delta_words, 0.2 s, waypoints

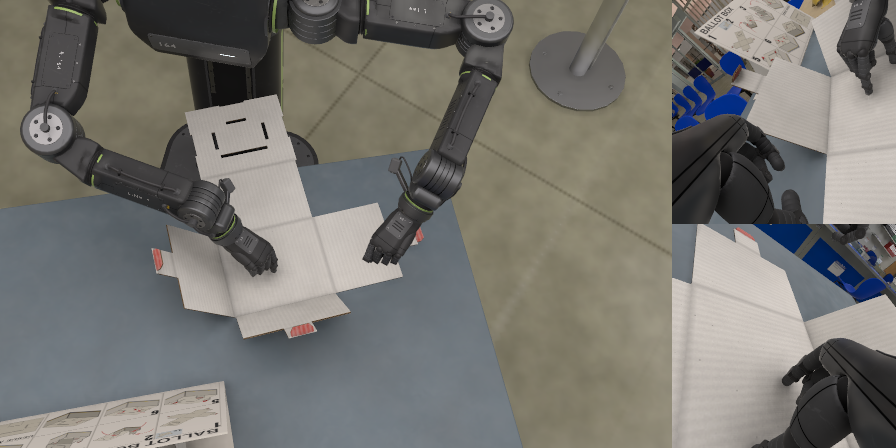R -66 1474 642, 1 100 0, 91 -1 -41, 40, tips 12 3 105, 12 75 107, 5 37 61, -8 34 55, -18 33 49. L 161 1384 627, -10 99 -5, 63 10 77, 11, tips 14 -22 90, 15 -55 90, 5 -37 62, -8 -34 55, -18 -33 50. Base. Camera 1489, 5 90 44, 100 -6 0

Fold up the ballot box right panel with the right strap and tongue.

R left 2 down 14 tipleft 1 open 9t501495500i501506499m500500499r500500499l500500500 L right 24 down 34 near 1 tipnear 4 cw 10 tipright 3 close 2t500497499i500502500m500500500r499500500l501500500 B500500500
